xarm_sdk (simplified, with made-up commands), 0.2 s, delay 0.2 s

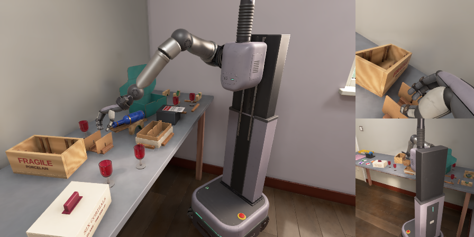R 693 -165 105, 44 25 -86, 66 -74 12, 19, tips 12 23 105, 18 55 105, 4 55 105, -11 56 102. Base. Camera 886 632 468, -54 -75 -39, -81 59 0
arm.set_servo_cartesian([692.6, -164.7, 105.1, 172.0, -29.4, 45.4])
arm.set_gripper_position(202)
arm.move_thumb(12.5, 23.2, 104.9)
arm.move_index(17.8, 55.2, 105.4)
arm.move_middle(3.7, 54.6, 105.2)
arm.move_ring(-10.6, 55.9, 102.2)
base.move(0.0, 0.0, 0.0)

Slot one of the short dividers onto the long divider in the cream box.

arm.set_servo_cartesian([695.8, -165.1, 97.7, 171.7, -29.5, 45.5])
arm.set_gripper_position(204)
arm.move_thumb(12.4, 23.3, 104.9)
arm.move_index(17.8, 55.2, 105.5)
arm.move_middle(3.7, 54.8, 105.2)
arm.move_ring(-10.6, 55.9, 102.1)
base.move(-0.1, -0.1, 0.0)
